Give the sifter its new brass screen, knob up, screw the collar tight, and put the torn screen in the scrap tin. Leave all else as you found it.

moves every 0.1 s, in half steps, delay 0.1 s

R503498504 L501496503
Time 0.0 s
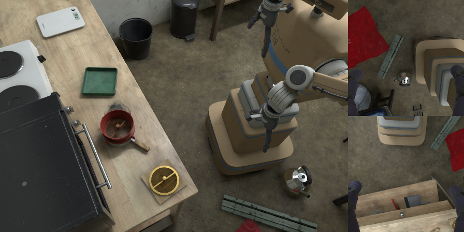C560 R580673435500600500521500402126t500426646i500574647e608618498 L584717362500600500479500598126t500575646i500426647e634633342

R499498502498502499500
R491500496495508497500
R474502485486520496500
R454506476479536492500
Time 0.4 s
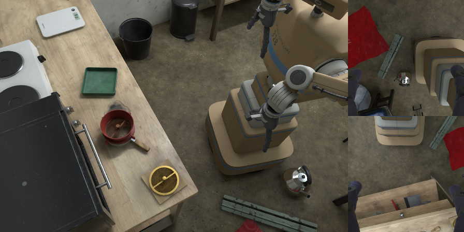C560 R577674433502600496514496401126t500426646i500574647e606619498 L584717362500600500479500598126t500575646i500426647e634633342

R429510473474550490500
R404518479472562489500
R378530491475576488500e421534503
R363548513479586488500e414544504
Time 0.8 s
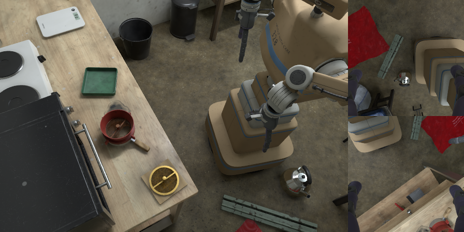C560 R558678428504597476471478407126t500426646i500574647e592623499 L583717362500600500479500598126t500575646i500426647e634633342

R356568542488594488500e413552505
R364586573501594489500e419556508
R380602600512594488500e423564508
R406608619521586488500e432564508
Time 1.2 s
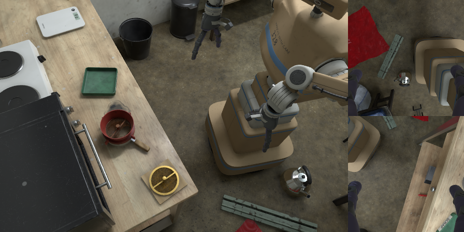C560 R527698444496597476413485452126t500426646i500574647e575634502 L583717362500600500479500598126t500575646i500426647e634633342

R436606627526576488500e441564507 L504498502
R462592622529564490500e453558506
R486574604527548489500e467548500
R499548577522532491500e480534495
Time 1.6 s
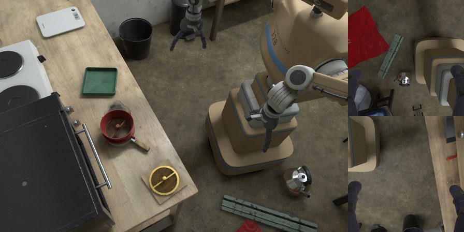C560 R520716467499600495401499490126t500426646i500574647e564645505 L584717362500600500479500598126t500575646i500426647e634633342

R505528546513518495500e488522492
R506508520507508499500
hold
hold
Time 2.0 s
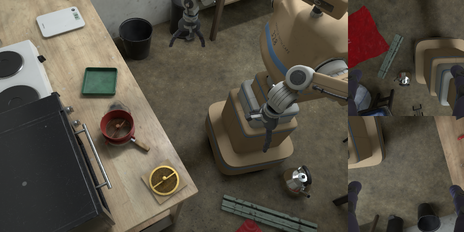C560 R520719471500600500400500496126t500426646i500574647e563648505 L584717362500600500479500598126t500575646i500426647e634633341

hold
hold
hold
R506498505
hold
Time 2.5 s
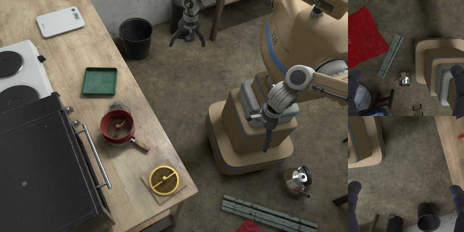C560 R520718471500600500400500496126t500426646i500574647e563648506 L584717362500600500479500598126t500575646i500426647e634633342

R506498505
R505498504
hold
hold
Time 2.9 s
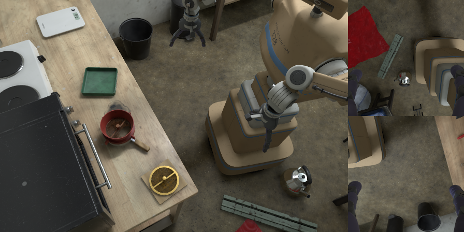C560 R520718471500600500400500496126t500426646i500574647e563647506 L584717362500600500479500598126t500575646i500426647e634633342

hold
L502494496499494502500
L501490485497486505500
L500484471498474510500e522498495
L501478461496464514500e534498494
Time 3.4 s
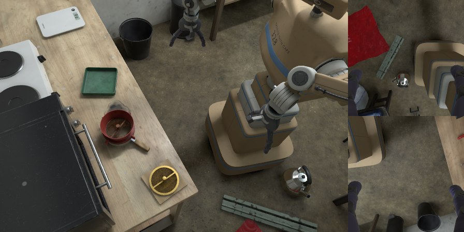C560 R520718471500600500400500496126t500426646i500574647e563647506 L583715357495600499466500594126t500575646i500426647e637633341

L502474448496454518500e545500490
L505470438499444521500e555506486
L510470432501436525500e561510484
L515470425502426528500e568518483
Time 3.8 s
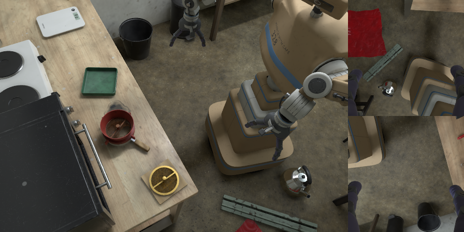C560 R520718471500600500400500496126t500426646i500574647e563647506 L584709343481598494431491572126t500575646i500426647e649634337

L519472423508420530500e571526481
L523480424512418530500e569534480
L524488430519416531500e565542480
L525496434522414533500e561554478
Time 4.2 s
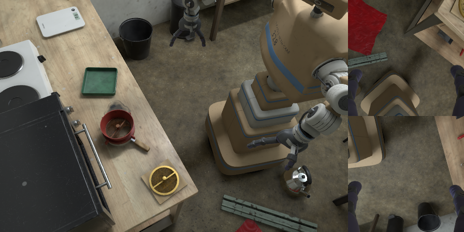C560 R520718471500600500400500496126t500426646i500574647e563647506 L587706329466594490408470527126t500575646i500426647e665642333

L518502442527416533500e553562477
L512510452532420531500e541570475
L503518466535426530500e526572477
L492522474537428529500e516574476
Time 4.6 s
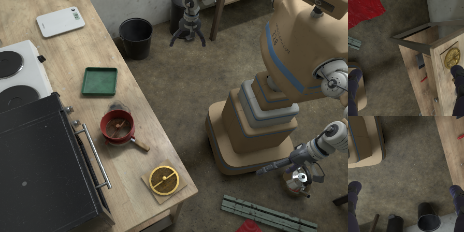C560 R520718471500600500400500496126t500426646i500574647e563648506 L588709318451586487424450459126t500575646i500426647e675656328

L483522485538434527500e502572477
L473518496537442524500e489568477
L465514503536448522500e477562478
L460510510533454520500e469552481
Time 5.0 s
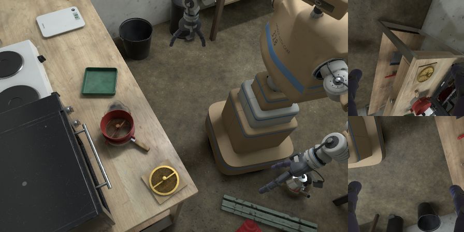C560 R520718471500600500400500496126t500426646i500574647e563648506 L582713316442580488457457420126t500575646i500426647e674670324

L456504513529460518500e464542483
L457496515525466516500e460532486
L459492516522470515500e461524488
L464490516518474513500
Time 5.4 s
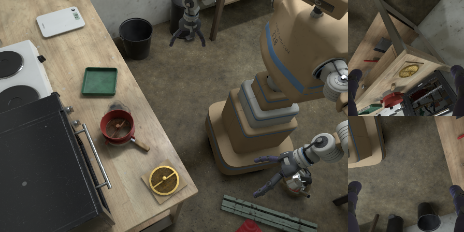C560 R520718471500600500400500496126t500426646i500574647e563648506 L573713319436576488480468407126t500575646i500426647e667677321

L469488514515480510500
L474486512512484508500
L480486510508488506500
L488488507506490507500
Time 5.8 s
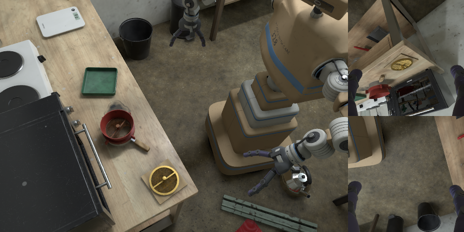C560 R520718471500600500400500496126t500426646i500574647e563648506 L567711321434574487493476403126t500575646i500426647e661679320

L495492506
hold
hold
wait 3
L503494504
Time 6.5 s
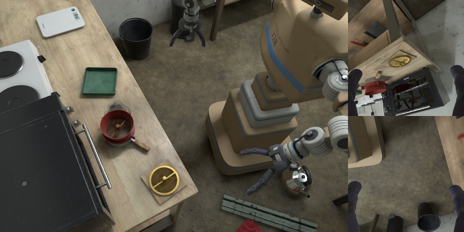C560 R520718471500600500400500496126t500426646i500574647e563648506 L566711321433573486496477403126t500575646i500426647e660679320

hold
L503494504
hold
L503496504
hold
Rt500495498i500505498
Rt500486492i500515493
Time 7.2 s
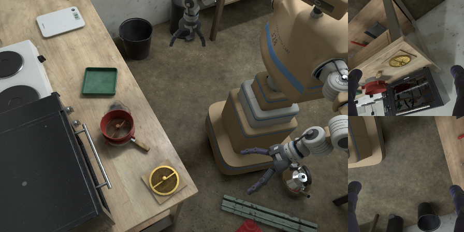C560 R520718471500600500400500496126t500424646i500575646e563648506 L567710321433572486496477403126t500575646i500426647e660679320

Rt500479485i500523486
Rt500479483i500522484
Ri500515488
hold
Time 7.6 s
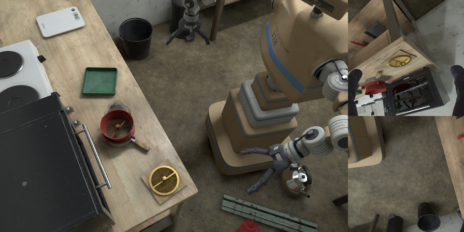C560 R520718471500600500400500496126t500400628i500599631e563648506 L567710321433573486496477403126t500575646i500426647e660679320

hold
hold
Rt500506505i500493504 L495500524501506498500t500495500i500506500
R505498504500498500500t500512510i500487508 L489504552502512496500t500488500i500512500
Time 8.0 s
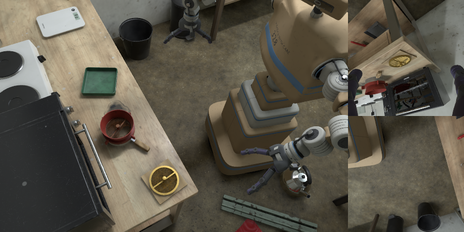C560 R520718471500600500400500495126t500402629i500597632e563648506 L566711324433573488493478403124t500571646i500430647e659679320

Rt500512510i500487509 L481510582504520497500t500488500i500511500
R503498504t500512509i500488508e502502492 L474514605506528496500t500490500i500511500e448508498
Rt500506504i500494504e503500495 L472516620507532494500t500493500i500511500e436502500
Rt500504503i500494504 L469514627505532494500t500495500i500511500e428496503
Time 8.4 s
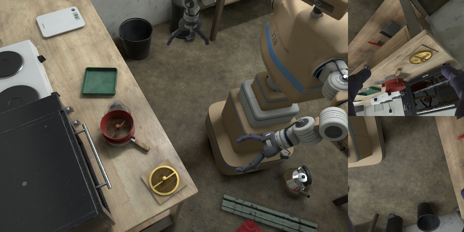C560 R520718471500600500400500495126t500415639i500585640e563647506 L561714343434575502476481405099t500558646i500443647e649681319

Rt500503503e501504494 L470516628505532494500t500495500i500511500e423486508
Rt500499500i500499501 L469516627505534494500t500494500i500511500e425480513
Rt500507503i500487505e500502496 L470516629505534494500t500493500i500511500e420472520
Rt500502501i500499501 L468516629505534494500t500492500i500511500e414478528
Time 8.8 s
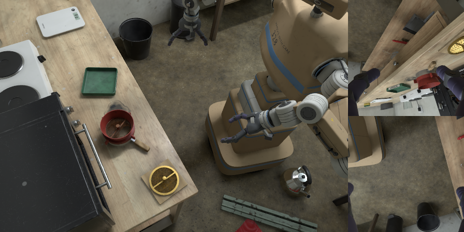C560 R520718471500600500400500495126t500419642i500577644e563647506 L554719373441578520451486414075t500550646i500458647e632676322

L469516627505532494500t500492500i500512500e407488538
Ri500505498 L468516629506532492500t500492500i500505500
L468516629503532493500t500492500i500505500
L470518629503534493500t500490500i500504500
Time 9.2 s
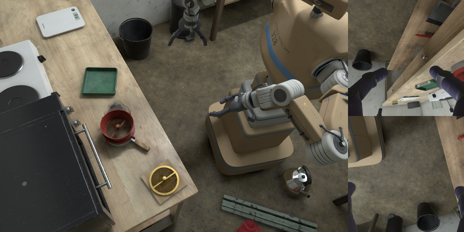C560 R520718471500600500400500495126t500418642i500581643e563647506 L548722396451580534434491425058t500541646i500466647e612675331

L469516631503534493500t500498499i500507499
L470516625503532493500t500488497i500521494
L470516625503530493500t500496499i500505499e422504585
L471514617503528495500t500486497i500514496e435500586
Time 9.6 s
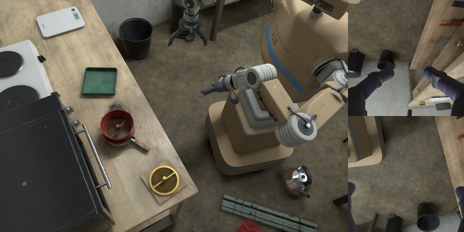C560 R520718471500600500400500495126t500418642i500581643e563647506 L541727426467582546417498444034t500530645i500479644e594676348

L477510591502522496500t500501502i500489503
L484506566502516496500t500503502
L493502534501510498500
L498498513
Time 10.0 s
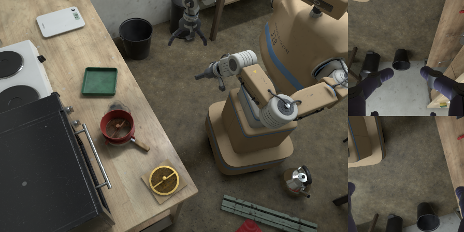C560 R520718472500600500400500495126t500418642i500581643e563647506 L538729438475583550411500454044t500531646i500470647e587675360

Li500498500
hold
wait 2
L503498499
L501498498
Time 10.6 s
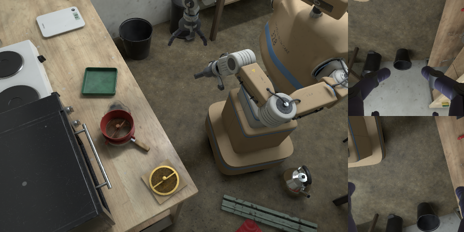C560 R520718472500600500400500495126t500418642i500581643e563647506 L538729438474583550411500454045t500531646i500469647e587676360

L501498498
hold
hold
hold
B501500501
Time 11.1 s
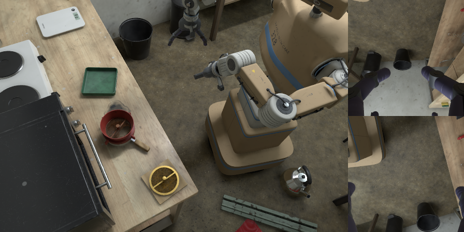C560 R520718471500600500400500495126t500418642i500581643e563647506 L538729438474583550411500454045t500531646i500469647e587676360

B504499504
B509498508
B514498512
B519497516
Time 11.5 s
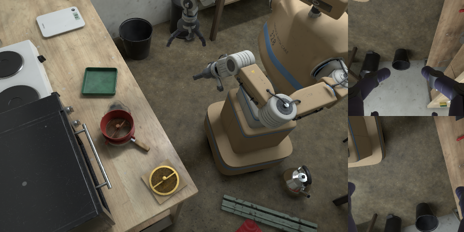C560 R517718469500600500400500493126t500418642i500581643e559647504 L535729436473583549412500452045t500531646i500469647e585676359

B523496520
B527495524
B531495527
B535494531
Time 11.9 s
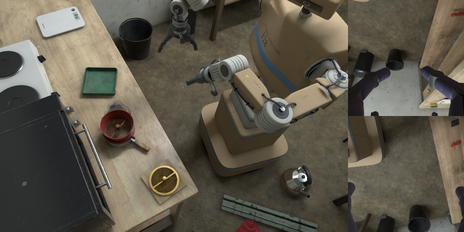C560 R504718458500600500401500485126t500418642i500581643e545647498 L524729426469583547416500445045t500531646i500469647e581676354

B537494533
B541494536
B543494537
B545493539
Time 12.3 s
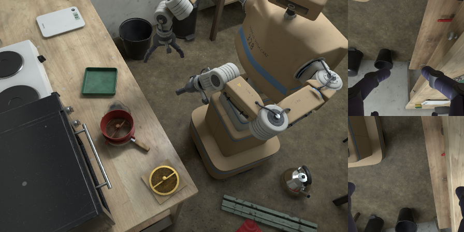C560 R488718442500600500403500475126t500418642i500581643e525647486 L512729412465583543423500437045t500531646i500469647e576676347

B546493541
B547493542
B547493542
B546493541
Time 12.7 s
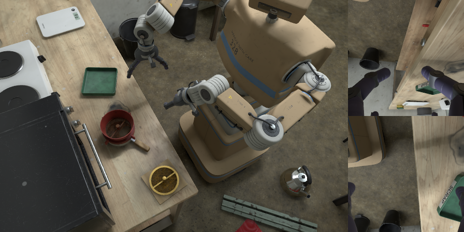C560 R474718424500600500406500465126t500418642i500581643e504647470 L501729397460583539430500429045t500531646i500469647e571676338

B546493540
B545493539
B541494536
B539494534
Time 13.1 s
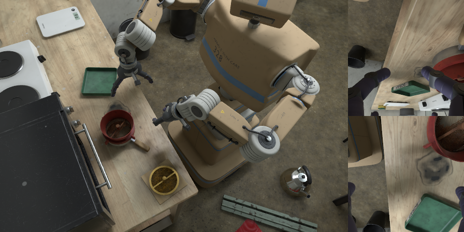C560 R459718401500600500412500453126t500418642i500581643e485647452 L489729378456583534439500421045t500531646i500469647e567676329

B536494532
B534494530
B530495526
B525496522
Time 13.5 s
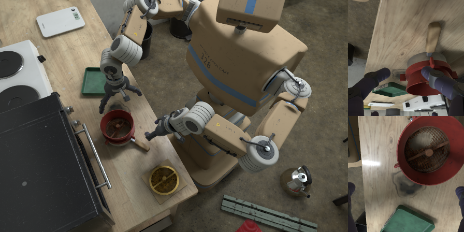C560 R451718385500600500416500446126t500418642i500581643e473647438 L483729364453583530446500416045t500531646i500469647e564676321

B522497519
B517497515
B512498511
B507499507
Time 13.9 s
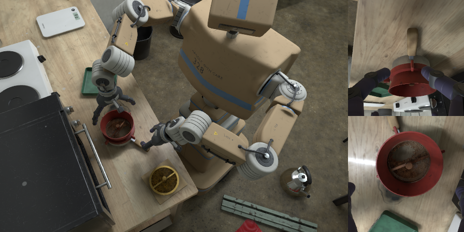C560 R448718377500600500418500443126t500418642i500581643e466647429 L481729358452583529449500414045t500531646i500469647e563676317

hold
hold
hold
L501498503
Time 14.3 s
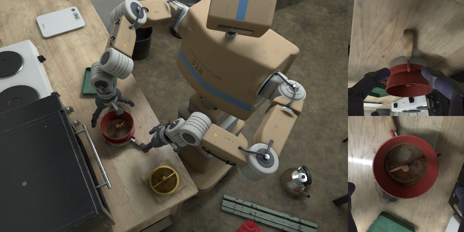C560 R448718376500600500418500442126t500418642i500581643e466647429 L481729357452583528450500414045t500531646i500469647e563676317

hold
hold
hold
R507516499500508500500 L491520505t500499500i500501500
R512534494500518500500e494518493 L482544505500502500500t500491498i500512497
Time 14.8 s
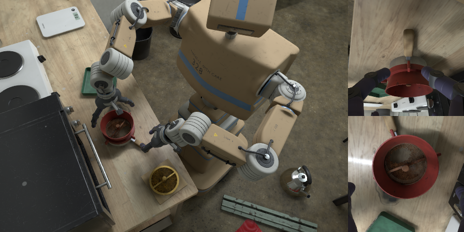C560 R448718376500600500418500443126t500418642i500581643e466648428 L480729357452583528450500414045t500531646i500469647e563677317

R512554493500518500500 L478564505t500496500i500505500
R509560495498514499500 L482572505499502502500t500489497i500515496
R505552498 L488564506t500501501i500498501
R503536504 L496546503
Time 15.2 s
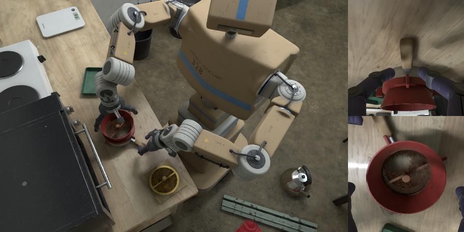C560 R450730374500600500412501453126t500418642i500581643e462653427 L476743358452583529448500415025t500522645i500480645e560685319

R503518504499500502500 L501522503
L504506502t500502500
R503498504 L504498502
hold
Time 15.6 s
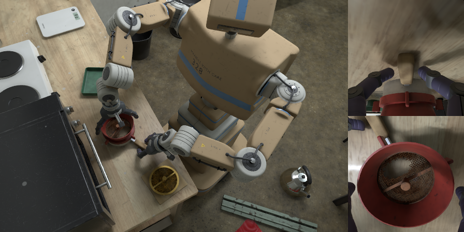C560 R450734374500600500412500453126t500418642i500581643e461655428 L476748358452583529448500414035t500526646i500474646e560687319

Rt500508504i500493504 Lt500495500i500505500
Rt500514504i500487504
R503498504500498500500i500487503 Lt500495500
Ri500489501 L501496503t500495500i500505500
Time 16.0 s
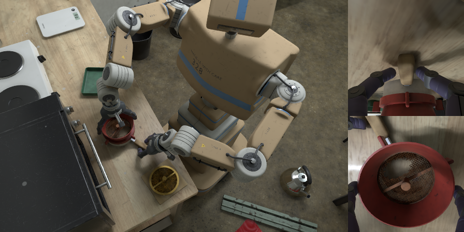C560 R450734374500600500412500453126t500429645i500572646e461655428 L476748358452583529448500414026t500522646i500479646e560687319

R500498504501500498500t500503502i500482506 L501496503500502500500t500495500
R500496504t500516505i500462507 Lt500495500i500505500
Rt500530506i500446503 Lt500499500i500505500
Rt500533506i500450502 Lt500495498i500508497
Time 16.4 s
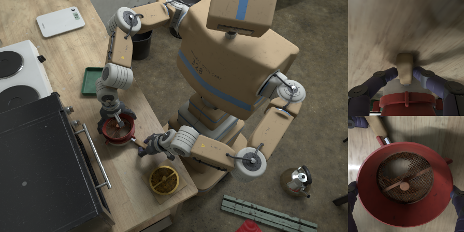C560 R450734374500600500412500453124t500427645i500567647e461655427 L476748358452583530447500415019t500518646i500482647e560687319

R503500504t500539506i500447498 Lt500484493i500524489
R503502504 Lt500473486i500537478
R503506504t500536507 Lt500472484i500539475
R502506505499492502500 Lt500472485i500540476
R502504505499482502500
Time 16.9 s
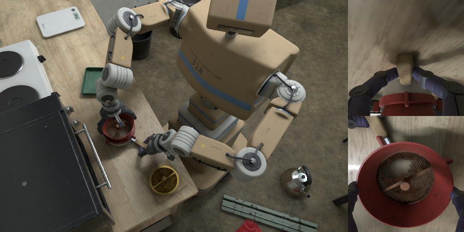C560 R450734374501600501412501452123t500426646i500566646e461655427 L476748358452583530448500415015t500515645i500483646e560687319

R502506505499476502500i500450500
R500506504499476502500 L498496499t500474486
hold
hold
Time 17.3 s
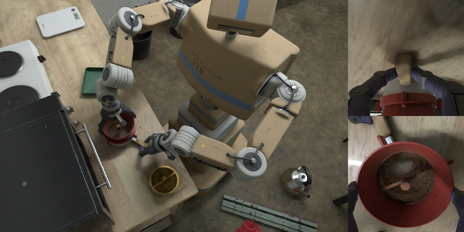C560 R450734374501600501418502442123t500426646i500566646e461655427 L476748359452583530447500415015t500514645i500483646e560687319

hold
R500504504496448503500
R500504504496404503500
R500504504496384503500e506480507
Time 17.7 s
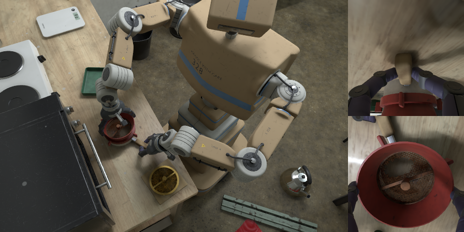C560 R450734374501600500440501420123t500426646i500566646e462653428 L476748358452583530447500415015t500514645i500483646e560687319

R500504504499384502500 Li500541474
R500504504497384501500
R500504504497388501500e498498504
R497504505496388500500e492504503
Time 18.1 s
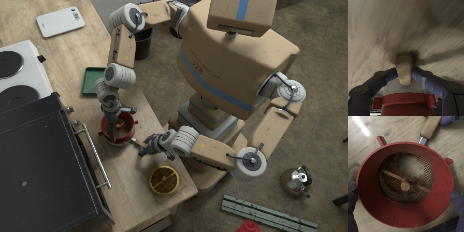C560 R450733374501600501516501401123t500426646i500566646e464650428 L476748358452583530447500415015t500515645i500483646e560687319

R498504504496388500500e492506503
R498504504496388500500e492504503
R498504504496390500500e493506501
R496504503496386498500e493506501
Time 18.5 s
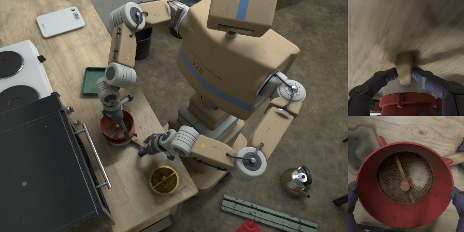C560 R450733374500600501575501433123t500426646i500566646e464649428 L476748358452582530447500415015t500515645i500483646e560687319

R496502503497388496500e494508499
R496502503497388496500e494508499
R496504503497388496500e494508499
R499502502499390497500e497510496
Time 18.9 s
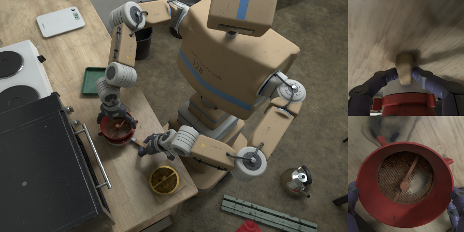C560 R450733375499600501599501517123t500426646i500566646e464649428 L476748358452582530448500415015t500515645i500483646e560687319

R499502502500388496500
R499502502502390496500e501510494
R501502503502392496500
R501502503502388496500e502510492
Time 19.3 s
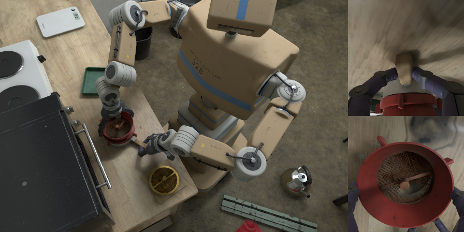C560 R450733374499600500565500576123t500427646i500566646e464649429 L476748358452583530448500415015t500515645i500483646e560687319

R501502503501390498500e499512493
R501502503503388499500
R503502504503388499500e508508488
R503502504503388499500
